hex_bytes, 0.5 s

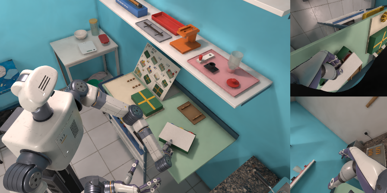R 14 820 345, 68 -3 74, 73 -8 -68, 96, tips 15 -12 123, 21 106 124, 4 106 125, -13 107 122, -28 104 102. L 169 1171 684, 51 0 86, 26 -95 -15, 0, tips 15 -40 124, 23 -57 124, 6 -52 125, -10 -43 56, -22 -42 51. Camera 1248, 1 74 68, 100 -1 0

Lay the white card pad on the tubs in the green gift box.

8008008008008008000008008008008008008008008008008008008008008008007D278A8017FD824785FFF800800800800800800800800800800800800800800800
